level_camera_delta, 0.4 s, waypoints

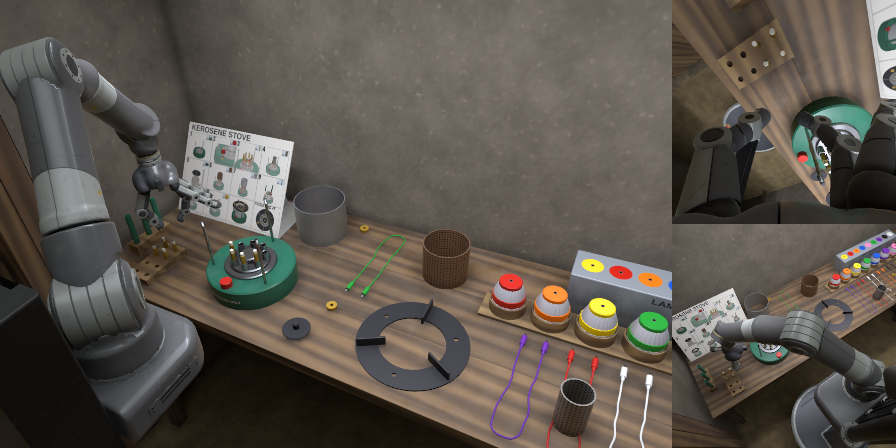R -519 779 1160, 1 100 0, 88 -1 47, 35, tips 0 -31 176, 30 122 159, 0 28 178, -30 125 157. Base. Camera 1764, -5 58 81, 100 8 0

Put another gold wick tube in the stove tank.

R440589531501523502501t500500500i500503497m500500500r500500500
